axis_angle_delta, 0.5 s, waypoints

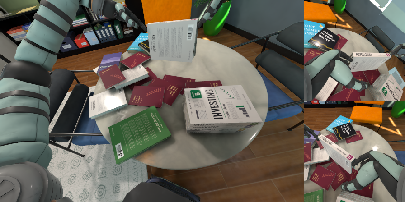R 647 51 998, -52 46 -71, 84 13 -53, 36, tips 13 3 104, 16 66 106, 5 37 63. L 639 248 992, -32 -86 -41, -84 6 53, 46, tips 13 -3 104, 10 -87 103, 5 -37 62. Base. Head 23 34. Camera 283 41 1135, 48 31 -82, 35 -92 -15

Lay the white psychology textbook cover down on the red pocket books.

right position: -0.2 -0.3 0.0; rotation: 0.92 0.04 0.40 1.2; gripper: 4.4; thumb: 0.0 0.0 0.0; index: 0.2 1.6 -0.1; middle: 0.0 0.0 0.0
left position: -0.2 -1.4 0.3; rotation: -0.48 -0.12 -0.87 1.7; gripper: 3.4; thumb: 0.1 0.0 0.0; index: 0.9 2.5 0.3; middle: 0.0 0.0 0.0
base: -8.0 -7.8 6.9
